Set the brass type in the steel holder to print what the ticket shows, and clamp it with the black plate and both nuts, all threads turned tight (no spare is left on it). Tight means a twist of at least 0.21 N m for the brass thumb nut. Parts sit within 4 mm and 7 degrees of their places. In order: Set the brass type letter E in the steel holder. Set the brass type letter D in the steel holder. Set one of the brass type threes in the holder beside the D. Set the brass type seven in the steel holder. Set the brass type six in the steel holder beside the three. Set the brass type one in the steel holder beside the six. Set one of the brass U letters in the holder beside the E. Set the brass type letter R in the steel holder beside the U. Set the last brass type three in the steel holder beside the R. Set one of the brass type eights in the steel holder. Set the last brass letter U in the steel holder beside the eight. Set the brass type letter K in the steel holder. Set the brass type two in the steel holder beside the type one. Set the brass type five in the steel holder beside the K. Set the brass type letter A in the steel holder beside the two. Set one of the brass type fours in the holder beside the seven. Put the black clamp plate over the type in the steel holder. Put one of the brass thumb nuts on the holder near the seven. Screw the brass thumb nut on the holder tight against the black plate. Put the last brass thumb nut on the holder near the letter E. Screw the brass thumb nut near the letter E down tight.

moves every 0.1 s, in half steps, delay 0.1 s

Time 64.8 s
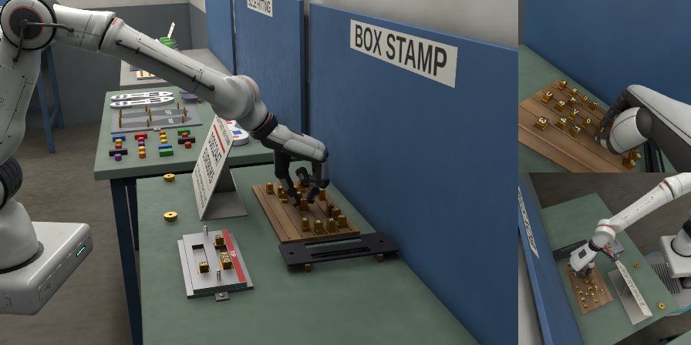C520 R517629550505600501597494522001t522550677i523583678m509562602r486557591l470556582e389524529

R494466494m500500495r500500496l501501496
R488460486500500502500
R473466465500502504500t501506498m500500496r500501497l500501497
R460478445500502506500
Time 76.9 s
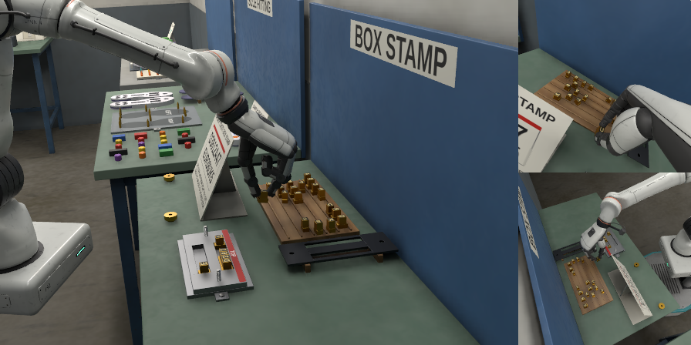C520 R493617529489599509597509521002t521549677i523582679m509563594r486559584l469558576e371518524

R443504404496502508500
R443504406
R441504404498502506500
R441504406498502506500
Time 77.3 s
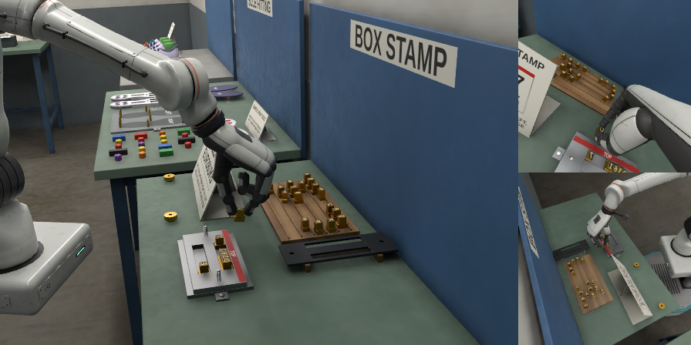C520 R481618508486599508597512520002t521549677i523582679m509563594r486559584l469558576e366517522

R443510408498500506500
R449514414498500506500
R462516435
R475514459
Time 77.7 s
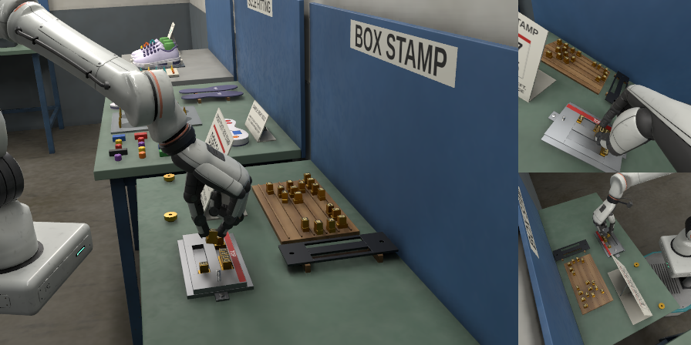C520 R470620489483598508597515519002t521549677i523582679m509563594r486559584l469558576e364517519

R487508482496500504500
R494502496
hold
hold
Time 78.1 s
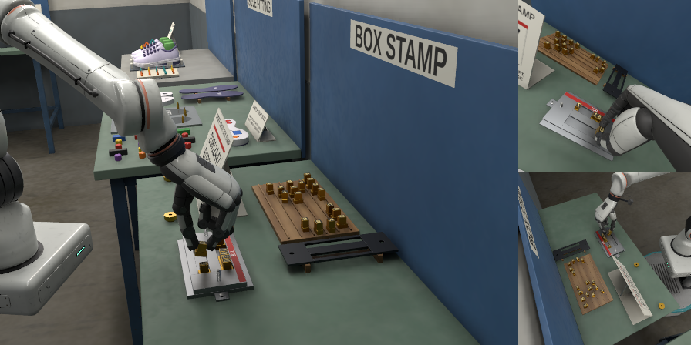C520 R467622486482598507597517518002t521549677i523582679m509563594r486559584l469558576e364517519

hold
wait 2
R500500502
hold
hold
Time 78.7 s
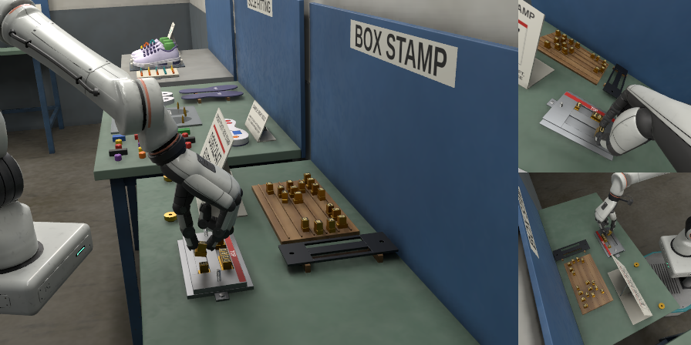C520 R467622486482598506597517518002t521549677i523582679m509563594r486559584l469558576e364517519

hold
R498508500500502498500
R498516498
R498518496498502498500
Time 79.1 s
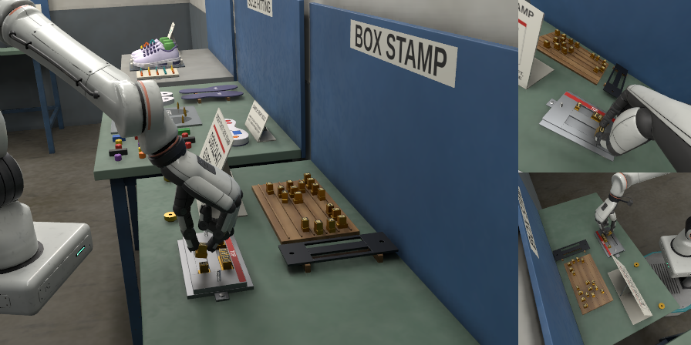C520 R467624486482598506597516518002t521549677i523582679m509563594r486559584l469558576e365517519

R500518498
R500516502
R500512502
R500506500500500498500
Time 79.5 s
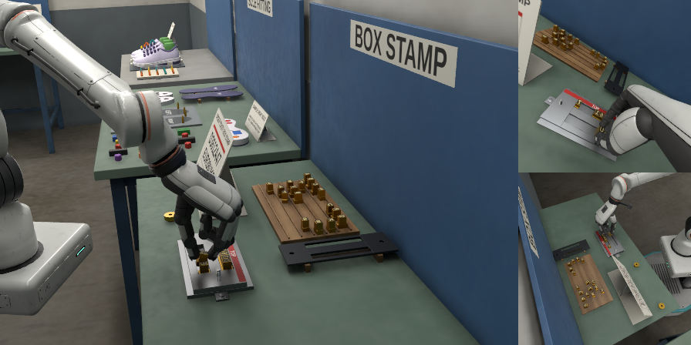C520 R468627486483598506597516517002t521549677i523582679m509563594r486559584l469558576e365517518

R500500500502500496500t502505499
R496498500504500486500
R490500498505500476500
R486502498505500472500
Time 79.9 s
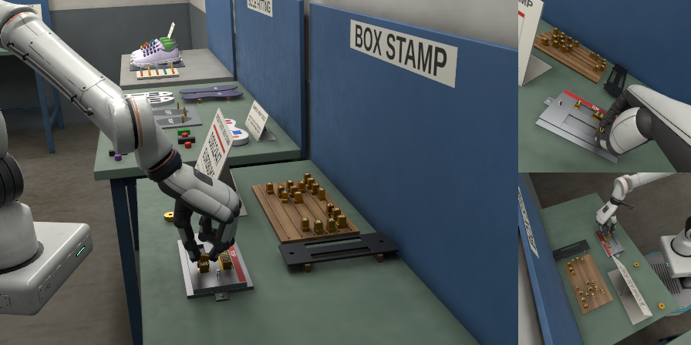C520 R468628486490599508598509517003t522549677i523582678m509563594r486559584l469558576e365517518

R486502498507500474500
R490504496505500484500
R496506494
R500506494
